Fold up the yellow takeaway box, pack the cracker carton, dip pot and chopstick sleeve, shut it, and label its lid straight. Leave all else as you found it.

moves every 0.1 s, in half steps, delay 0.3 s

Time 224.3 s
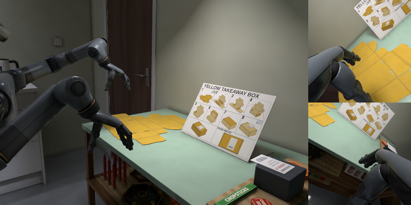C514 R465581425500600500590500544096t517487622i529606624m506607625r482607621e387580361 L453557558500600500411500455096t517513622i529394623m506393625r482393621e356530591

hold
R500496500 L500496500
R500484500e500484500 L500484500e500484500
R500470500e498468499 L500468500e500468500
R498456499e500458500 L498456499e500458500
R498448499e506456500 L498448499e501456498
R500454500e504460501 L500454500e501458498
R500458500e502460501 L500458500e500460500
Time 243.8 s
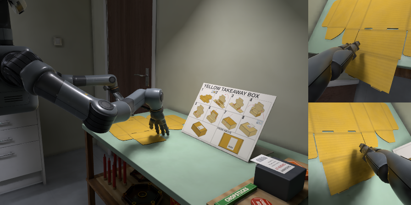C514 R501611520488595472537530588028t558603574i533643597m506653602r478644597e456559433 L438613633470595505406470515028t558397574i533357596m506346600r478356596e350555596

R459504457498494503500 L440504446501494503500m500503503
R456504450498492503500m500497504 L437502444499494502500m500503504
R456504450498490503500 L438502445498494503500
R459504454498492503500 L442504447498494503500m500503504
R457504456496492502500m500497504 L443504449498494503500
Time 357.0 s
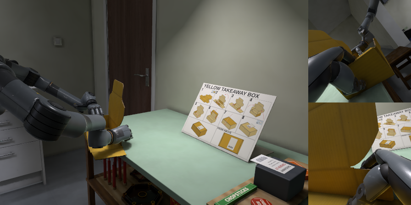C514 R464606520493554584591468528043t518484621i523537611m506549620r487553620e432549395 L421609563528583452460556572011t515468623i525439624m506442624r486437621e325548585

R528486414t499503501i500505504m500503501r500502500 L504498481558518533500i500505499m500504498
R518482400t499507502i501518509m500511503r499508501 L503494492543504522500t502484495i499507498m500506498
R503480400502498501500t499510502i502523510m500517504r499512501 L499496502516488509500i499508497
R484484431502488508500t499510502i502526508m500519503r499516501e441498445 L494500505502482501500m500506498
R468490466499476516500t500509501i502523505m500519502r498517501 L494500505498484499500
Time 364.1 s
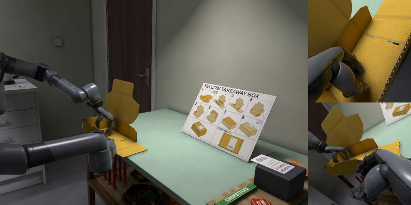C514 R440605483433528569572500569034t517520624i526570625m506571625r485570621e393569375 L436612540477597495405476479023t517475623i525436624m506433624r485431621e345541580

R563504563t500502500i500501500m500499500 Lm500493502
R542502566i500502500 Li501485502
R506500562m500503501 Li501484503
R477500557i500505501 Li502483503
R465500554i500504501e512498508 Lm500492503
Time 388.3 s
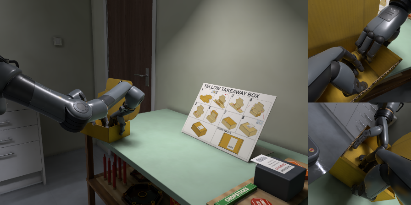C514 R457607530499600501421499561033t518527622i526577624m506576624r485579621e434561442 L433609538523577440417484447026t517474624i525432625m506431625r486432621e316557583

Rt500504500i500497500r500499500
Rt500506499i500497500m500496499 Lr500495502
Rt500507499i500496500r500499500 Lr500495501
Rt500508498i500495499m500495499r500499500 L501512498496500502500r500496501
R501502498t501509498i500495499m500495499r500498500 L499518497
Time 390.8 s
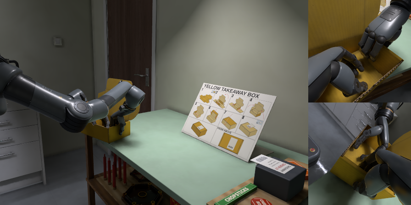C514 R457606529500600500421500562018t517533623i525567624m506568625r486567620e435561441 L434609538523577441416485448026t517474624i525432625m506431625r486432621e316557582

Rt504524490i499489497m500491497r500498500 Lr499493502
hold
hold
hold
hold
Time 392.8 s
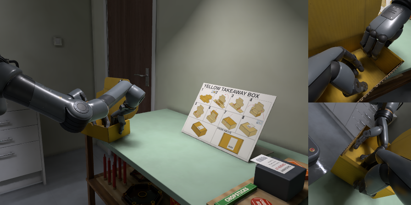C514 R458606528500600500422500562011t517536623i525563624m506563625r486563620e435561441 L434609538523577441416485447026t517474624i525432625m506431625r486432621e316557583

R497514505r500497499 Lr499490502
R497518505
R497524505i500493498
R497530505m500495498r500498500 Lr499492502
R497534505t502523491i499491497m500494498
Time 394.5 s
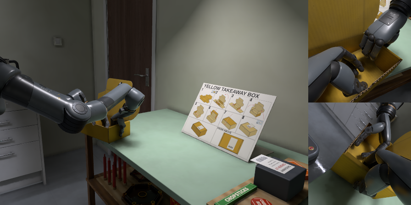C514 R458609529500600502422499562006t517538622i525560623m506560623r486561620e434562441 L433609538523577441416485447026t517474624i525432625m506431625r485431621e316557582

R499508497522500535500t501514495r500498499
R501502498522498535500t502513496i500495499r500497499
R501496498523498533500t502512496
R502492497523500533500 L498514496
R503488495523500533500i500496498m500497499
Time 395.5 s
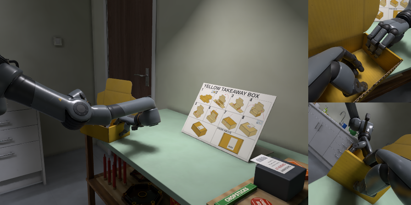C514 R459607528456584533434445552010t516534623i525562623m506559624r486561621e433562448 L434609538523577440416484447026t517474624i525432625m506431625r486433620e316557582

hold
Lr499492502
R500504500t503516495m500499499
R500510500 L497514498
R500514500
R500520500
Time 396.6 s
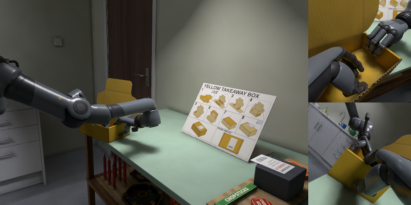C514 R459608528457583534434445551010t517536623i525565624m506560624r486562621e433561450 L433609538523577441416485447026t517474624i525432625m506431625r485431621e316557582

R498538499 Lr500495502
Rt501512496m500497499r500498499
R497538498 Lr500496502
hold
R496538499 Lr500497502
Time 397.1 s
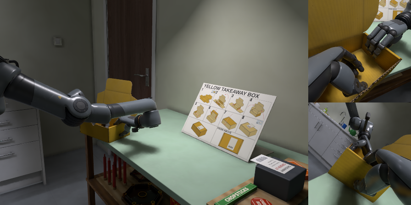C514 R459608528457584534434445551011t517537622i525568624m506561624r486563621e433560451 L433609538523577441416485447026t517474624i525432625m506431625r485430621e316557582

R496540499
hold
Lr500497501
hold
Lr500498501
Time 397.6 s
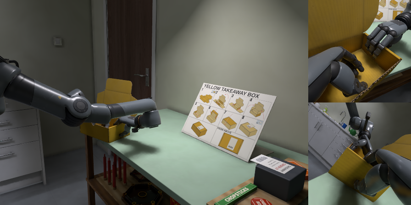C514 R459608528457584534434445551011t517538622i526569624m506561624r486563621e433560451 L433609538523577441416485447026t517474624i525432625m506431625r485430622e316557582

Lr500498501
R496538499
R496528499 L505506503
R496516499t502512497i499488498r500498499 L509494508r500499500
R494510501496500499500 L509492511505508506500
R493506503488498489500 L505496513518518513500
R488502506474498470500t502513496i500494499 L501500513524524514500
R484500509461498451500t502513495m500496498 L499500512526524515500r500501500
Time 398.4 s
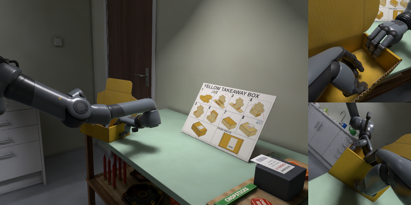C514 R459608528458585532433447553009t517538622i525564624m506561624r486563621e432562448 L434608539520578441416484449026t517474624i525432625m506431625r485431621e317555584

R483500500470506460500m500495498 L498502510527524514500
R480500491487518484500i500495499m500494498 L499502509527526514500
R479502481497524498500t501511496 L502502508529526515500
R480502479502524501500 L504502505529526515500
R479502481502524501500 L500504507527526514500
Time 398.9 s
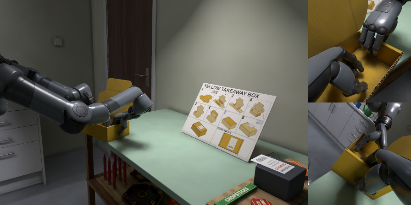C514 R456608528485598511426482565005t517540622i525562624m506561624r486562620e432565439 L433608543497591459408482465026t517474624i525432625m506431625r485431621e327545586

R478502482502524501500 L499504509526526515500
R477500484502524501500 L499504509526524515500
R479500485500524500500 L499504509527524514500
R484500491500516500500 L498504506519516508500
L499500502508506503500
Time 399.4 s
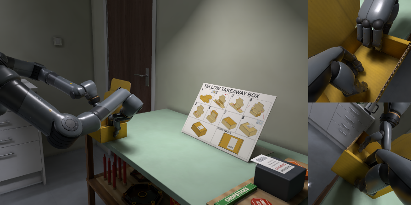C514 R452608523487598514441481578005t517540622i525562624m506561624r486562620e427572424 L433609546479596483405476481026t517474624i525432625m506431625r485431621e338538584

Le502490501
hold
hold
hold
hold
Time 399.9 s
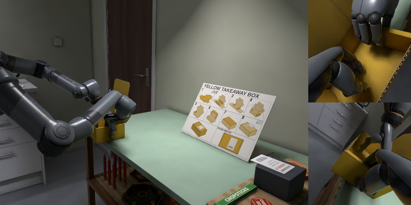C514 R449608521489598515449481584005t517540622i525562624m506561624r486562620e425573420 L432610547473596496405472487026t517474624i525432625m506431625r485431621e341536583

R498500499
R497498498
R498498496
hold
Rt501513495
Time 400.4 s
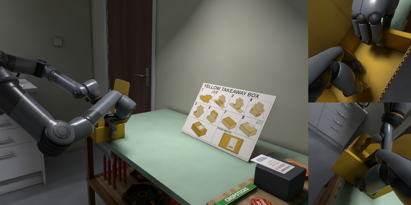C514 R449608521489598515448481584005t517540622i525562624m506561624r486562620e425573420 L432610547473596496405472487026t517474624i525432625m506431625r485431621e341536583

hold
Rt501510496i500497499m500495498
R499496502t500504499i500499500m500498500
R499490502t500499500i500501500m500501500r500501500
R493472507506504502500t500499500i500501500m500501500 L498500499
R487454515511510502500t500498500i500502500m500502500r500502500e501498488
R489434516498512496500t500498500i500502500m500502500r500503500
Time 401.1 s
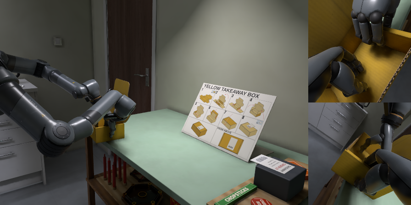C514 R449607521489598515448481584007t517539622i525563624m506561625r486562620e425573420 L432610547473596496405472487026t517474624i525432625m506431625r485431621e341536583

R493418510482512490500t500494500i500505500m500505500r499506500
R500416500481526496500t500488501i501508501m500507500r499508501
R504428491485544507500t500489501m500506500r500505501
R510440475490552522500t500492500i500502500
R515448461489552534500t500496500 L503500495499502497500
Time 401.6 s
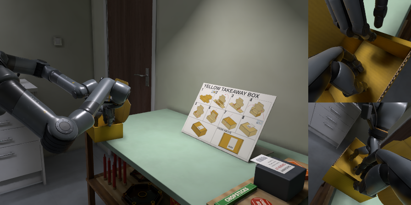C514 R447589523494599511460488591020t516531623i525568624m506567624r485569620e430568419 L432610547473596496405472487026t517474624i525432625m506431625r485431621e341536583

R519456455489552544500m500501500 L518500471501508484500
R521460456489552548500 L531500444503516468500
R518460464491550545500i500501500 L530500443503516468500
R518460474493548541500 L520504460502510477500
R533460491499552540500 L511516481499506487500
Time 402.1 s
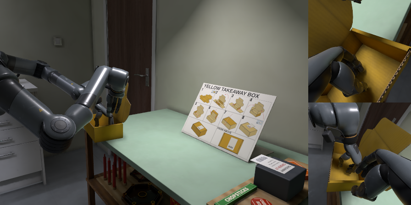C514 R450575514467594509510494599031t516523623i526570624m506571624r485571621e429566411 L436610541484599498402484493026t517474624i525432625m506432625r485431621e341539583

R554458506506560541500 L503530495
R572456518513564541500 L502528501
R585458525518568541500 L500520500
R586464528517564539500 L497520501
R580470529516556533500 Li500497501
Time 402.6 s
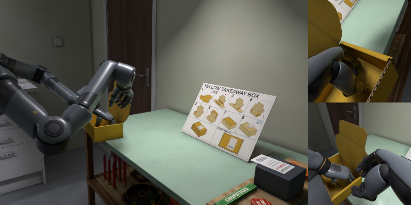C514 R461563513444575535558506581032t516523623i526571624m506571625r485571621e428567410 L440613536495600499400495498024t517474624i525434624m506433624r485431621e340544581

R559480527513542524500
R535490524510526514500 Li500496501m500497501
R498504545505512506500 Li500495501
R471516567
R472514554 Li500494501m500496501
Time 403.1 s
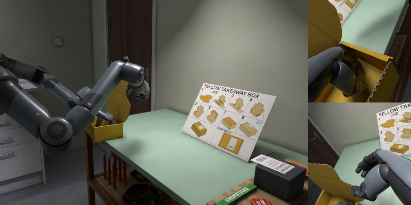C514 R478555520449553568585517550032t516523623i526571624m506571625r485571621e428569415 L440613536497600499400497498024t517474624i525435624m506434624r485431621e340545581

R489506524 Lm500496502
Li501494502
Lt500501499m500496502
Li501493502
Lt500501500
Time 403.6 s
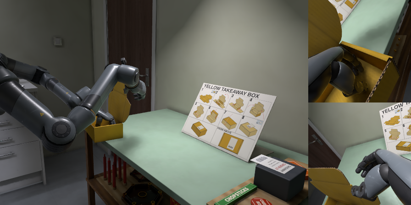C514 R473557530450552569586517549032t516523623i526571624m506571625r485571621e428570420 L440613536497600499400497498024t517474624i525434624m506433624r485431621e340545581

R505504503 Lm500495502
R508504503 Li501492502
Lt500499500
hold
Li501491502m500495502
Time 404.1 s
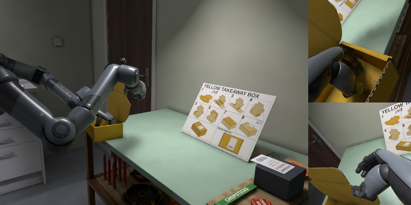C514 R474557530450552569586517549032t516523623i526571624m506571625r485571621e428570421 L440613536497600499400497498025t517475624i525434624m506433624r485431621e340545581

hold
R502504508t500504500i500497500m500496500r500495500 L499522502m500495502
R492504526500502500500i500496500m500495500 L499526502
R484504540t500504500m500495500r500495500 L499528502i501490501
R483504546499502502500t500504500i500496500m500495500r500495500 L497528501m500494502
R483504546i500496500m500495500r500495500 Li501489502
R483504546499502502500t500503500i500496500m500495500r500494500
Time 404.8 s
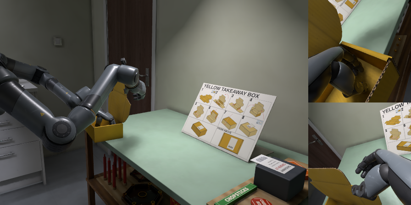C514 R472557534451552570586517548025t516526623i525568624m506567625r486567621e428571423 L440613536497600499400497498024t517474623i525434624m506433624r485431621e340545581

R485504539t500503500i500496500m500495500r500494500 Li501489502
R494504523500502500500t500504500i500496500m500495500r501494500 Li501488502m500493503
Rt500504500i500496500m500495500r501494500
Rt500504500i500496500m500495500r501494500
Rt500504500i500496500m500495500 Li501487502
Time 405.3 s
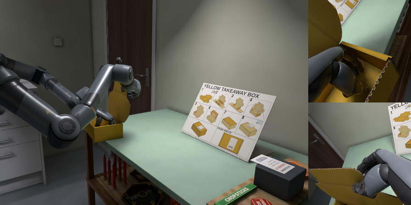C514 R467557544451552570586518547014t517531623i525562624m506560625r486558621e428571430 L440613536497600500400497498025t517474623i525434624m506433624r485431621e340545581

Rt500504500i500496500m500495500
R506502502503500495500t500501500i500496500
R504502501512500479500t500499500i500495500m500499500
R503502499518500466500t500501500m500499499r500499499 Li501486502
R502504501522500462500t501510497i500497498m500496498r500498499 Li501486503m500493504
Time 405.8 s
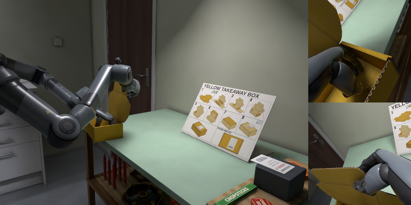C514 R467557545452552570587518546003t516535624i524556625m506552625r487552622e428572430 L440613536497600500400497498025t517474623i525433624m506432624r485431621e340545581

R503504502523498460500t502521493i499492496m500494497r500497499 Lm500493504
R503506502523498460500t504528488i499487493m500492496r500497499
R503506502522500462500t503526489i499485493r500497499 Li501486502m500493503
R503508502523500463500i499484492 Li501485501
R505510503525500461500i499483492
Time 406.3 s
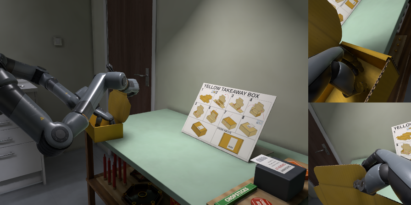C514 R467557545469553579586481547000t517538623i524555625m506550624r487549620e420578424 L439613536498600500400498498025t517474623i525433625m506432625r485431621e340545581

R505512503523500460500
R505514503523500460500
R505516503523500460500 Lm500492502
R507520505525500461500 Li501489501
R508522506525500461500
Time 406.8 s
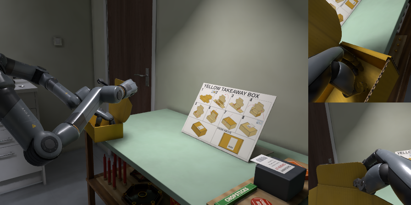C514 R467558545487543589572442538000t518539623i524557625m506549623r487547619e414583420 L440613536498600500400498498027t517474623i526430625m506432625r485431621e340545581

R508524506523500460500t500523490i498481492r500499500 Li501490501
R508524506521500459500 Li501491501
R508524506520498460500
R510526507520498460500 Li501492502
R510526507520498460500
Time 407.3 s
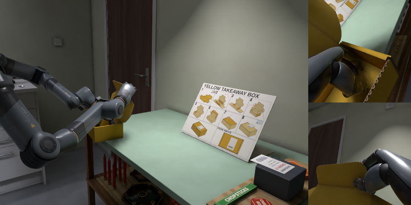C514 R468560545501525597544413522000t518539623i524557625m506549624r487546620e416581418 L439613536498600500400498498027t517474623i526429625m506432625r485431621e340545581

R512526508520498460500 Li501493502
R512526508523498460500 Lm500494502
R514526507523500460500 Li501493501
R514524507518500466500
R512516508510498482500t499522490i498480491 Li501494501
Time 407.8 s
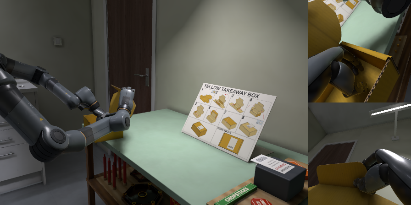C514 R469563545506505600508400504000t518540623i524558625m506550624r488546619e421577425 L440613536498600500400498498027t517474623i526430625m506431625r485431621e340545581

R508510506 Lm500495502
hold
hold
Li500494501
Li500495501m500495502
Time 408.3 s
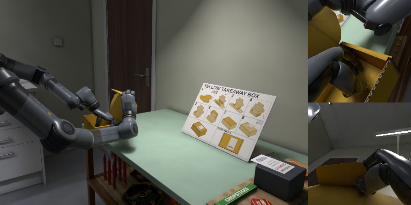C514 R469565546505492599488401492000t517540623i524557625m506550624r488546619e423576432 L440613536498600500400498498027t517474623i526431625m506431625r485431621e340546581

hold
hold
Lm500496502
Li500496501
hold
Rt499521491
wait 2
R507502505484502523500t499513495i499487495m500495498
R505496503470502547500t500502499i500498499m500499499 Li500496501
R501490498466500557500t500499500i500501500m500501500r500501500
R502490497466500557500t500499500i500502500m500501500r500502500
R507490483467502558500t500498500i500502500m500501500r500502500
R514488466469502559500t500497500i500501500m500501499r500503500 Li500497501
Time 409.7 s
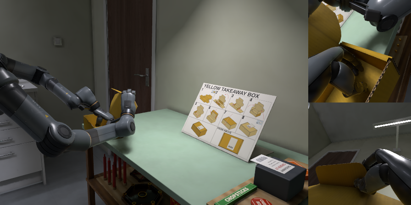C514 R469564546505509599515401508000t518539623i525559625m506552625r487547620e421578422 L440613536498600500400498498026t517474623i525431625m506432625r485431621e340545581

R521482449469502559500t500491500i501506499m500510499r499507500
R523480443467500558500t499484500i501511499m500514500r498518502
R522484457467500558500t499479500i501514499m500517500r498522501
R520488475467502558500t499486500i501512500m500513500r499515501
R518494488465504561500t500494500i501506500m500510500r499509500
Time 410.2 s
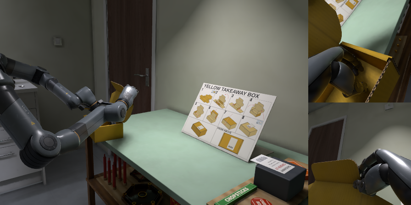C514 R471560535493537593562429534018t517529623i525566624m506561624r487556620e417577408 L440613536498600500400498498026t517474623i525432625m506432625r485431621e340546581

R517496493466504564500r499507500
R516498494467502558500
R519502494470498550500
R537510503473490539500
R557520513477484530500
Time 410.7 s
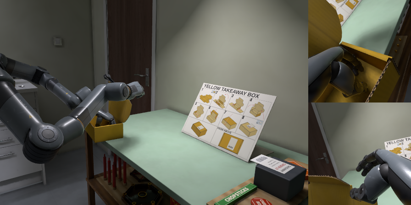C514 R473558531470551581587479545044t517516623i526577624m506576624r485575621e426567406 L440613536498600500400498498026t517474623i525432625m506432624r485431621e340546581

R579530526482484519500
R596538537486484513500
R585536535490486508500 Li500497501
R547522520493492503500
hold
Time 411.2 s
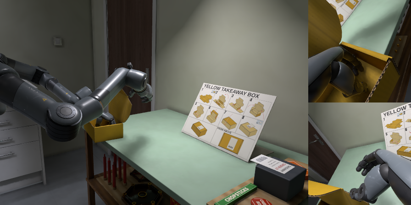C514 R486562533446554565582515556044t517516623i526577624m506577624r485577621e439555422 L440613536498600500400498498026t517474623i525432625m506432625r485431621e340546581

R504504501498502499500 Lm500494502
hold
hold
hold
Li500498501
